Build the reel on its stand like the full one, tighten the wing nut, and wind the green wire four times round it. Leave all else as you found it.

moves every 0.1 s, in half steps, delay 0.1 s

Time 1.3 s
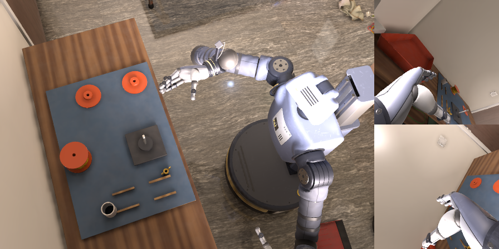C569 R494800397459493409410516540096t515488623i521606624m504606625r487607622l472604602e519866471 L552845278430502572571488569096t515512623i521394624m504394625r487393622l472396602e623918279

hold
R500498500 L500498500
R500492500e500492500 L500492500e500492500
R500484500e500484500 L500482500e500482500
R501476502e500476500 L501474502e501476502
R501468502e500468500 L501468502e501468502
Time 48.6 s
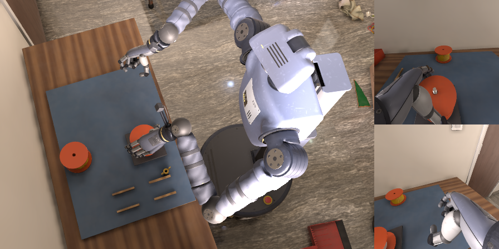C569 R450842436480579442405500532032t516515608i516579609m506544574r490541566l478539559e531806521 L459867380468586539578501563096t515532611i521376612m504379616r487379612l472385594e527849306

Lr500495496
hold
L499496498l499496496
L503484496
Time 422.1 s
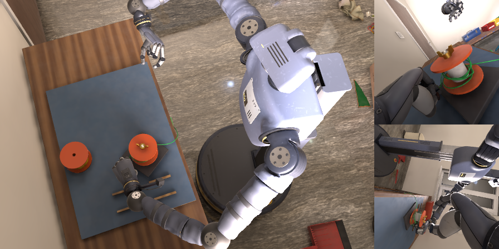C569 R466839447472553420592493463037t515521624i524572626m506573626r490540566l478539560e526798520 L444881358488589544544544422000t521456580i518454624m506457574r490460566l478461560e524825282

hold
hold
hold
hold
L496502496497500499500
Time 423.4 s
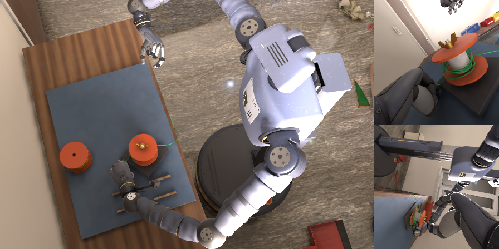C569 R466839447472553420593493463037t515521624i524572626m506573626r490540566l478539560e526798520 L442886355489591539544540420000t521456580i518454624m506457574r490460566l478461560e522826284

L501502515
L498500519501500497500
L497500521
L498500523501502497500i499498501
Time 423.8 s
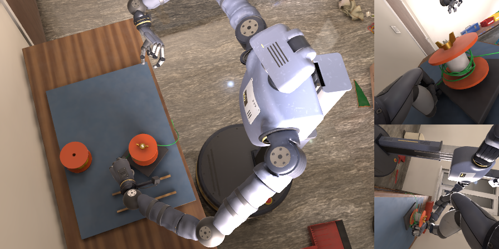C569 R466839447472553420593493463037t515521624i524572626m506573626r490540566l478539560e526798520 L441887358490591539545539420000t521456580i518456623m506457574r490460566l478461560e521826286

L500500527i499495502
L503500532500502496500
L505500538500504496500i499494502
L505500542i498493503
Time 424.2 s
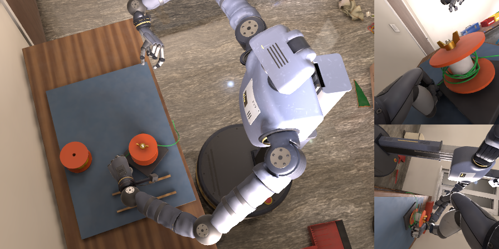C569 R466839446472553420593493463037t515521624i524572626m506573626r490540566l478539560e526798520 L440887361492592539545538419000t521457581i519460621m506457574r490460566l478461560e518825288

R503500505 L507498541501504497500i498491503
L508498538501504497500i498491503
L509498531501504497500i498490504
L510498524i498489504
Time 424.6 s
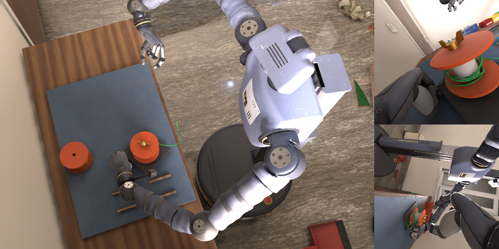C569 R466839447472553420593493463037t515521624i524572626m506573626r490540566l478539560e526798521 L440887365494592539544537419000t521457581i518458622m506457574r490460566l478461560e516825291

R501500502
L507498514i497487504
Li497486504
Li498487504
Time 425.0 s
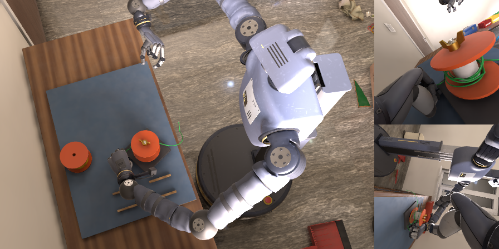C569 R466839447472553420592493463037t515521624i524572626m506573626r490540566l478539560e526798521 L440887367494592539544537418000t521456580i517452625m506457574r490460566l478461560e516825291

hold
hold
Li498492502
Li499495501
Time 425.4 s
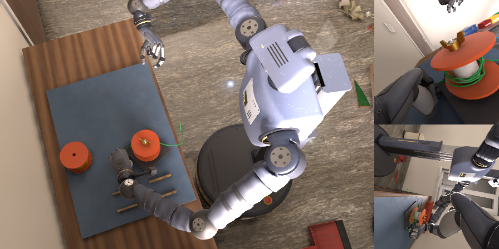C569 R466839447472553420592493463037t515521624i524572626m506573626r490540566l478539560e526798521 L441887367494592539544537418000t521456580i516444627m506457574r490460566l478461560e516825291

hold
hold
L504498507i499499500
L504498512500502500500i500499500
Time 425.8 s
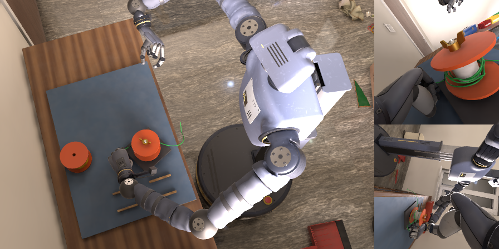C569 R466839447472553420592493463037t515521624i524572626m506573626r490540566l478539560e526798520 L441887368494592539544537418000t521456580i516444627m506457574r490460566l478461560e516825291

L502498517499504498500i500501500
L503498523i500502500
L507500528501504497500i500502499
L508500530501506497500i500501500
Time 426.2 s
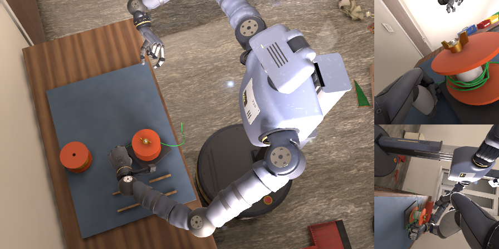C569 R466839447472553420593493463037t515521624i524572626m506573626r490540566l478539560e526798520 L440886371496592539543537418000t521456580i517451625m506457574r490460566l478461560e514825294

L511500532499508498500i500501500
L512500534499508498500
L513500536501508497500i500499500
L515500535501508497500i499495502
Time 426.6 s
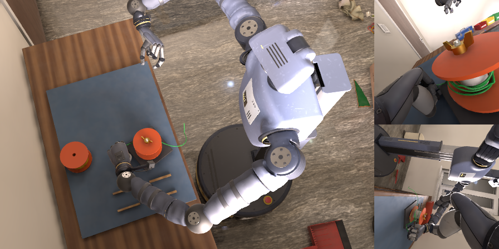C569 R466839446472553420593493463037t515521624i524572626m506573626r490540566l478539560e526798520 L440886375498592538540536416000t521456580i518457623m506457574r490460566l478461560e512825297

L515500535499508498500i499492503
L515500535499508498500i498491503
L514500533501506497500i498490504
L514500529501504497500
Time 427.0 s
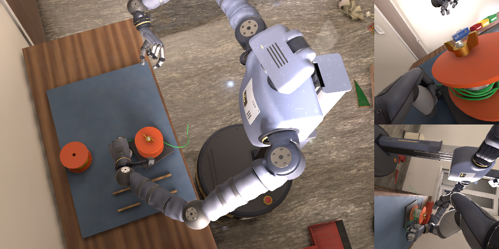C569 R466839446472553420593493463037t515521624i524572626m506573626r490540566l478539560e526798520 L441886379500593538537535414000t521456580i518456623m506457574r490460566l478461560e510825300

hold
Li498490503
Li498490503
hold
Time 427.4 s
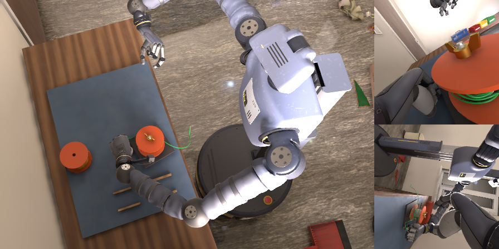C569 R466839447472553420592493463037t515521624i524572626m506573626r490540566l478539560e526798521 L442886381501593538536535414000t521456580i517451625m506457574r490460566l478461560e510825300

hold
Li498492502
Li499493501
Li499496501
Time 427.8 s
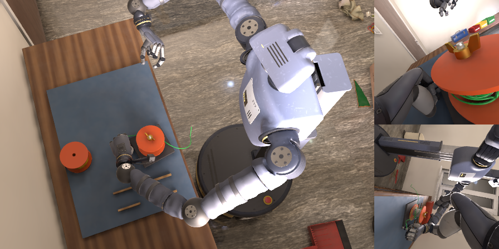C569 R466839447472553420592493463037t515521624i524572626m506573626r490540566l478539560e526798521 L442886382501593538536535414000t521456580i516444627m506457574r490460566l478461560e510825301

Li500499500
Li500503499
Li501504499
Li501506498
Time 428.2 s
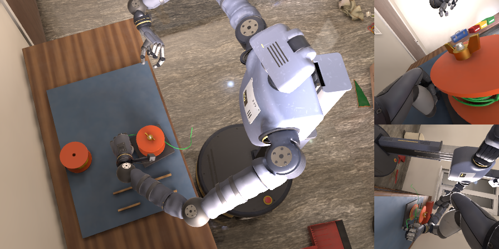C569 R466839447472553420592493463037t515521624i524572626m506573626r490540566l478539560e526798521 L443886382501593538536535414000t521456580i516443627m506457574r490460566l478461560e510825301

Li501508498
L499498498i501509498
L497498495i501510497
L496498488i501508497
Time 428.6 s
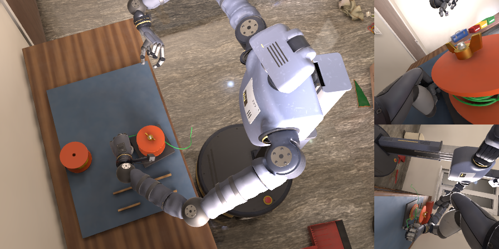C569 R466839447472553420593493463037t515521624i524572626m506573626r490540566l478539560e526798520 L442886382501593538536535413000t521456580i517451625m506457574r490460566l478461560e510825301

L494498483i501505498
L493498481i500501500
L496496478
L501494475i500498501
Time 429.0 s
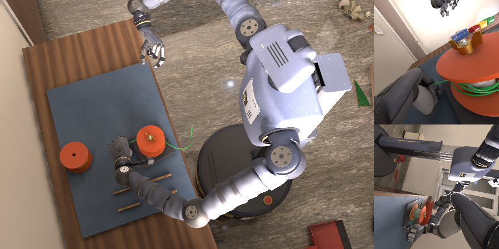C569 R466839447472553420593493463037t515521624i524572626m506573626r490540566l478539560e526798520 L441886377501593538536535414000t521456580i518455624m506457574r490460566l478461560e510824299

L506492472i500497501
L510490471
L511488468
L514484466
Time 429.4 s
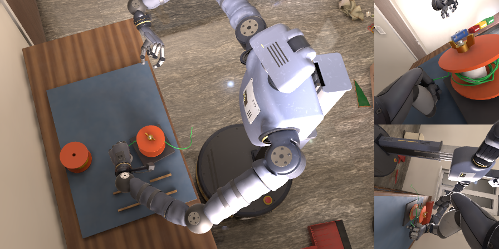C569 R466839447472553420593493463037t515521624i524572626m506573626r490540566l478539560e526798520 L443884371501593538536535414000t521456580i518453624m506457574r490460566l478461560e513823294

L517478463
L518478464
L515484472
L509490482
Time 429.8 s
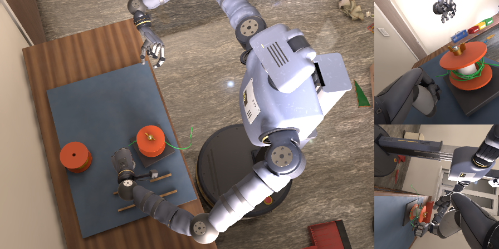C569 R466839447472553420593493463037t515521624i524572626m506573626r490540566l478539560e526798520 L447880363501593538536535414000t521456580i518453624m506457574r490460566l478461560e517820286

hold
hold
hold
hold
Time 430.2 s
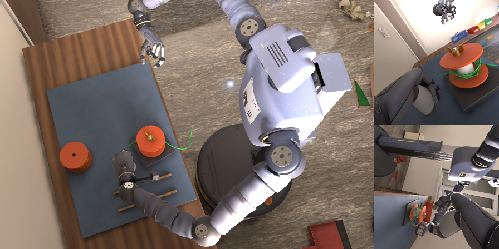C569 R466839447472553420593493463037t515521624i524572626m506573626r490540566l478539560e526798520 L447879363501593538536535414000t521456580i518453624m506457574r490460566l478461560e517820285

R513508487504500498500t500501500i500499500m500499500
R528518471506500499500t501507499i500496499m500496499r500500499l501500499
R545528455509500500500t500503500i500497500m500496500r500500501l501500500
R556536446512500501500t500506499i500497499m500497499r500500499
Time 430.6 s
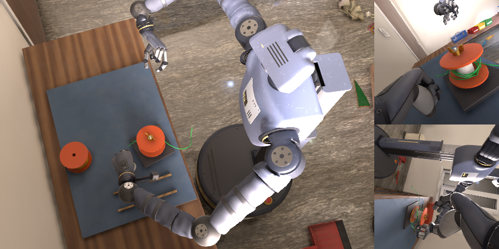C569 R471843441472556422592494462030t515525624i524570625m506570625r490540566l479539559e527798521 L447879363501593538536535414000t521456580i518453624m506457574r490460566l478461560e517820285

R560540441513502500500t501512497i499494499m500494498r500500497l500500498 L502498499
R562538440513502498500t500502500i500499500m500498500r500500499l500499500
R562538440513500498500t500505499i500497500m500497499r500500499l500500499e495500498
R561540439513500500500t499492502i501503501m500503501r500500502l500500501
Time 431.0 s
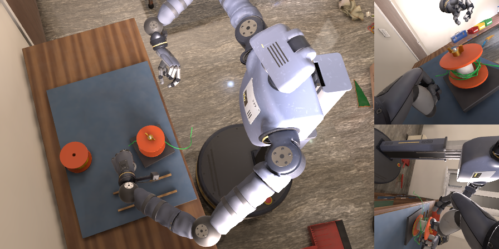C569 R485853428472564429592497461021t516531623i523567625m506566624r490540564l479539559e528798521 L447879363501593538536535414000t521456580i518453624m506457574r490460566l478461560e517820285

R559540439513500500500l500500501
R561540439513500498500m500503501
R561538439513502498500i500501500
R560538441513502498500
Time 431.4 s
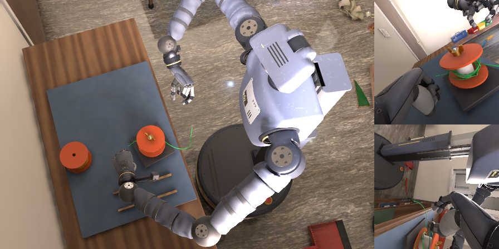C569 R498862414471571436592501460029t515525624i524569625m506569625r490540566l479539560e523802518 L447879363501593538536535414000t521456580i518453624m506457574r490460566l478461560e517820285

R558540442513500498500
R556540441513500498500
R546538444511500499500
R533538450509500500500
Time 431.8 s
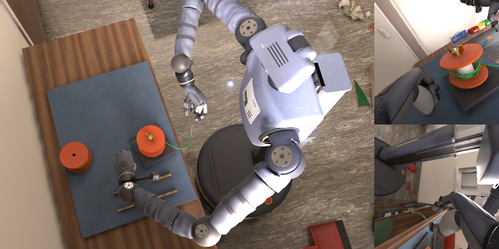C569 R510871401472577443592504460030t515524624i524569625m506569625r490540566l479539560e513809510 L447879363501593538536535413000t521456580i518453624m506457574r490460566l478461560e517820285

R517540458
R502542463503502501500e467526461
R495542467
R489540470502500499500
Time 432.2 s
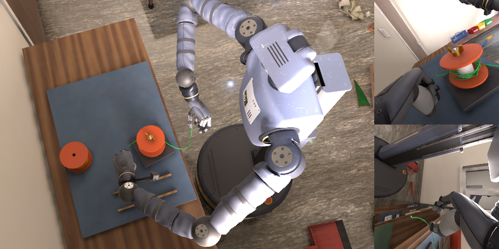C569 R511880393471579445591505460030t515524624i524569625m506569625r490540566l479539560e505816501 L447879363501593538536535414000t521456580i518453624m506457574r490460566l478461560e517819285

R488540470
R486538471 L500500500
R488532477
R492522484
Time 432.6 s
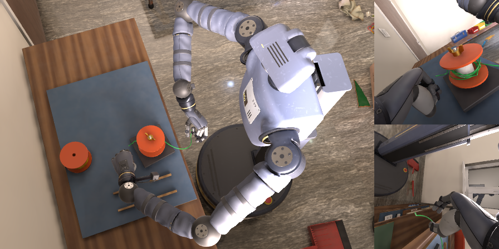C569 R508889387472579446591505460030t515524624i524569625m506569625r490540566l479539560e502822494 L447879362501593538536535414000t521456580i518453624m506457574r490460566l478461560e517819285

R496510491
hold
hold
hold
hold
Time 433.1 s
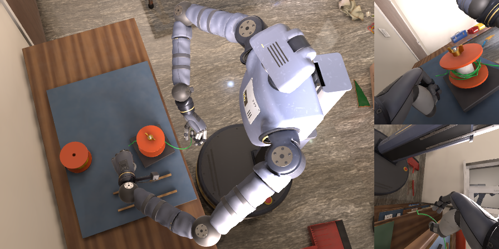C569 R508890385472579445591505460030t515524624i524569625m506569625r490540566l479539560e501823493 L447879363501593538536535414000t521456580i518453624m506457574r490460566l478461560e517820285

R499506498t500505500i500496500m500496500
R497510495t501505499i500499500m500499500
R496516488t501511498i499495499m500496499r500500498l500500498
R496518487t500502500i500499500m500499500r499500500l501500500
R496516488t500507498i499496499m500496499r500500499l500500499
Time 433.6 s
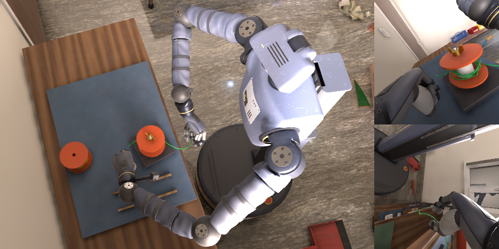C569 R507893384472579445591505460019t516532623i523565625m506566625r490540565l478539559e500825491 L447879363501593538536535414000t521456580i518453624m506457574r490460566l478461560e517820285

R496512491t499497501i500500501m500499501r500500501l500500501
Rt500502500i500498500m500498500
Rt500495502i500502501m500501501
Rt500497501i501500500
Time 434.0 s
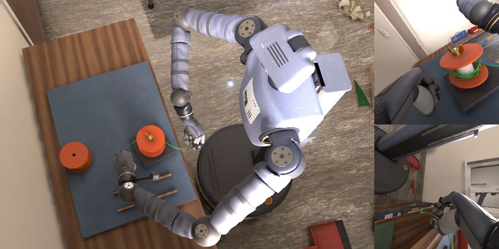C569 R507895382472579445591505460020t515530625i524564625m506565625r490540566l478539559e500826489 L447879363501593538536535414000t521456580i518453624m506457574r490460566l478461560e517819285

Ri500501500
Rt500504500i500496500m500496500
Rt500506500i500495500m500495500
Ri500495500m500495500
Rt500505500i500495500m500495500
Rt500502499i500499499m500499499
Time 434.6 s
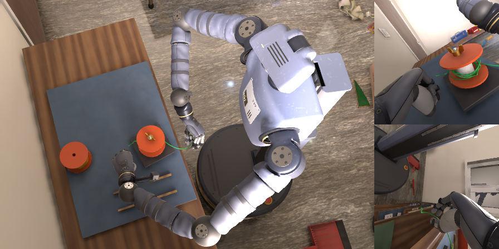C569 R507895382472579445591505460009t515536625i524559625m506559626r490540566l478539559e500826489 L447879363501593538536535414000t521456580i518453624m506457574r490460566l478461560e517819285

Rt501509497i499495498m500496498r500500499l501500499
Rt500502499i500498499m500498499r500500501l501500500
Rt500508498i499496500m500495499r500500499l501500499
Rt501513495i499493498m500493497r500500497l500500497
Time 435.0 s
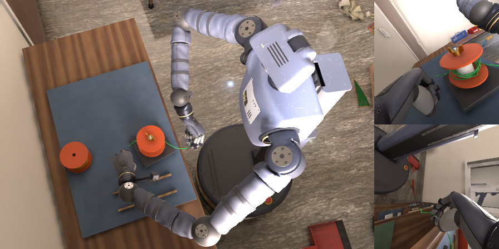C569 R507895382472579445591505460000t516540623i523556624m506556624r490540566l479539559e500826489 L447879363501593538536535414000t521456580i518453624m506457574r490460566l478461560e517820285

Rt502517493i498492497m499492496l501500497
Rt502515494i499493497m499493497r500500497
R504494503497504495500t502512496m499494498r500500497l501501498
R505488506495510489500t502510496i500496499m500495498l500500498
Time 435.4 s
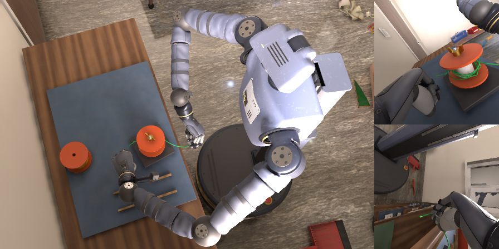C569 R507894382472579445591503459000t515544622i523553624m506554624r490540562l479539556e501826490 L447879362501593538536535414000t521456580i518453624m506457574r490460566l478461560e517820285

R509480509494516483500t501509497r500500497l500500498
R513474509491518478500t501507497i499497499m500496498r500501497l500500498
R516472510490520476500t501505498m500497499l500501498
R515474513490522476500t500504498i499498499r500501498l500501498
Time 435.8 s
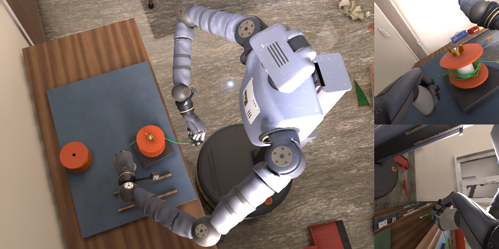C569 R510889384477580444584487447000t515544622i523553624m506554624r490540558l479540553e505826496 L447879363501593538536535414000t521456580i518453624m506457574r490460566l478461560e517820285

R516474514490520476500t500503499i500499500m500498499r500501498
R519478515491520478500l500501499
R523480515491520478500t500503500r499501499l500501499
R524482517491518478500t500502499r499501499
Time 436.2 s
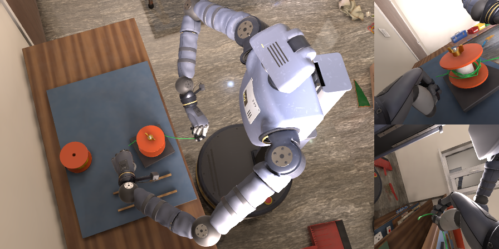C569 R514884388482579441570469436000t515544623i523554625m506554624r490541557l478541552e513825503 L447879363501593538536535414000t521456580i518453624m506457574r490460566l478461560e517820285

R524482517491518478500m500498500r499502499
R525484519492518479500t500501500m500499500r500501500
R528486520492518479500t500501500i500499500r500500501l501500501
R528486520492516479500t500501500r500499502
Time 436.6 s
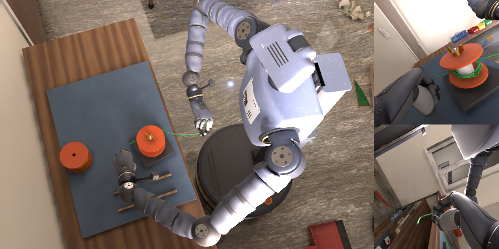C569 R520880392487578439555454430000t516543623i523554625m506555625r490542557l478541551e522825510 L447879363501593538536535414000t521456580i518453624m506457574r490460566l478461560e517820285

R521490516494514483500l501499502
R514494511496510488500t500499501m500499500r500500502l500499502
R507496505497506495500i499500500r500500503l500499502
Rt500499501r500499503l500499503
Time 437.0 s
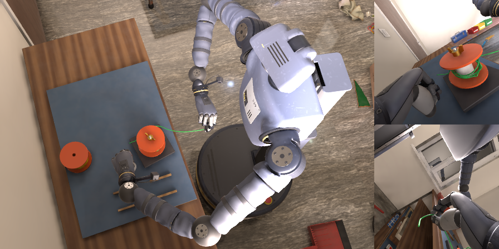C569 R523879394489577437544447428000t515541624i523554625m506555625r490542559l478540554e529825513 L447879363501593538536535414000t521456580i518453624m506457574r490460566l478461560e517820285

R500500500r500499503
Ri501500500l501500502
Rr500500502l501500502
Rr500500502
hold
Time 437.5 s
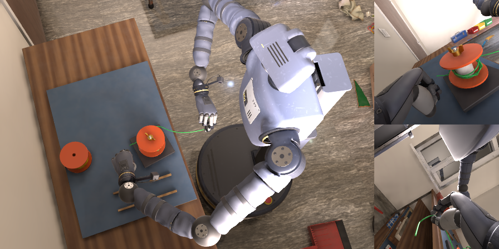C569 R523879394489577437544447428000t515540624i524554625m506555625r490541563l479539557e529825513 L447879363501593538536535414000t521456580i518453624m506457574r490460566l478461560e517819285

R502502499l500500501
Rr500500501
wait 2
R505498502
R511498504
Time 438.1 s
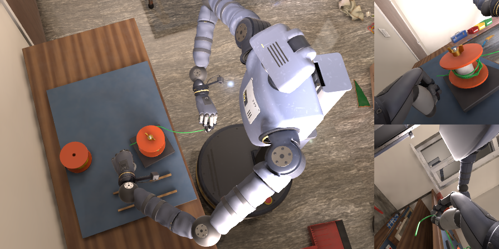C569 R524879394489577437544447428000t515540624i524554625m506555625r490541564l479539558e529825513 L447879363501593538536535414000t521456580i518453624m506457574r490460566l478461560e517819285

R516500505
R521500505
R521500505
R521500505
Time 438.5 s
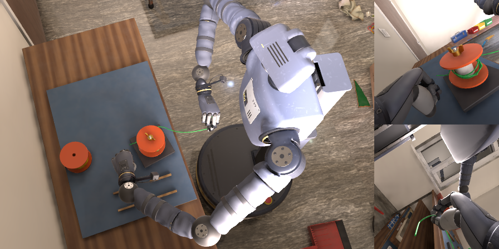C569 R527879395489577437544447428000t515540624i524554625m506555625r490541564l479539558e531824515 L447879363501593538536535414000t521456580i518453624m506457574r490460566l478461560e517819285

R523500506
R523500506
R516500505
R511500504
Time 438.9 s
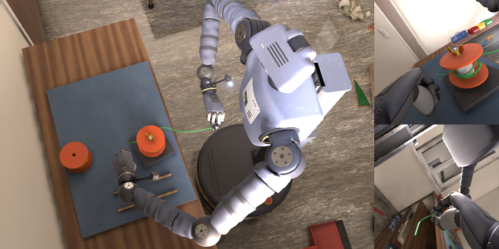C569 R532879397489577437544447428000t515540624i524554625m506555625r490541564l479539558e533823516 L447879363501593538536535414000t521456580i518453624m506457574r490460566l478461560e517820285

hold
hold
hold
R494502501
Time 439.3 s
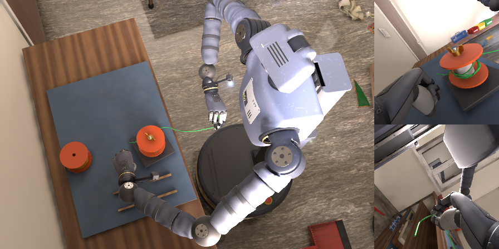C569 R533879397489577437544447428000t515540624i524554625m506555625r490541564l479539558e534823516 L447879363501593538536535414000t521456580i518453624m506457574r490460566l478461560e517820285

R487504500
R479508502
R470510503
R468510503
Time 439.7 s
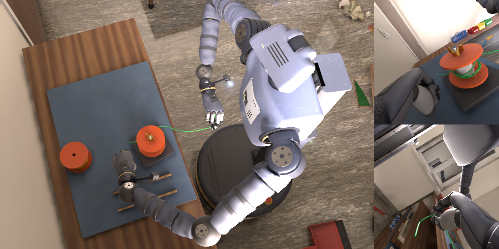C569 R528881397489577437544447428000t515540624i524554625m506555625r490541564l479539558e533824515 L447879363501593538536535414000t521456580i518453624m506457574r490460566l478461560e517819285

R467512501
R470512502
R470510502
R474508502
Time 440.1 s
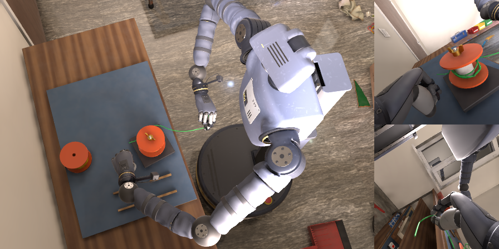C569 R521883398489577437544447428000t515540625i524554625m506555625r490541564l479539558e532825514 L447879363501593538536535414000t521456580i518453624m506457574r490460566l478461560e517819285

R483506502
R491504500
hold
R500500500
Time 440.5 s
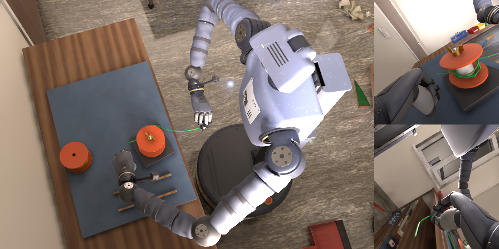C569 R519884398489577437544447428000t515540625i524554625m506555625r490541564l479539558e531826513 L447879363501593538536535414000t521456580i518453624m506457574r490460566l478461560e517819285

hold
R503498501
R510496502
R520492504
R531486505
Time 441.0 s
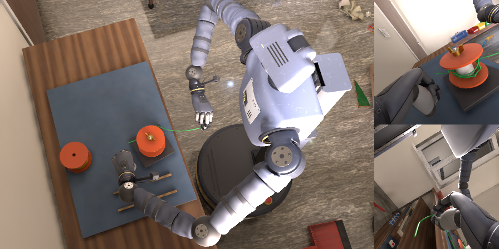C569 R521883398489577437544447428000t515540625i524554625m506555625r490541564l479539558e532825514 L447879363501593538536535414000t521456580i518453624m506457574r490460566l478461560e517820285

R539484507
R542484508
R539488507
R535490507
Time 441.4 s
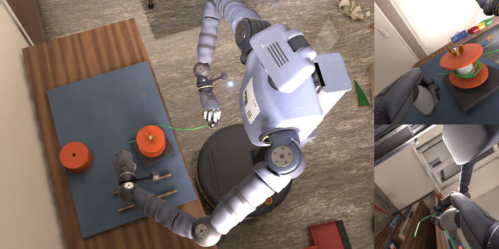C569 R530880400489577437544447428000t515540625i524554625m506555625r490541564l479539558e535822517 L447879363501593538536535414000t521456580i518453624m506457574r490460566l478461560e517820285

R530494507
R527496509
R527496509
R527496509
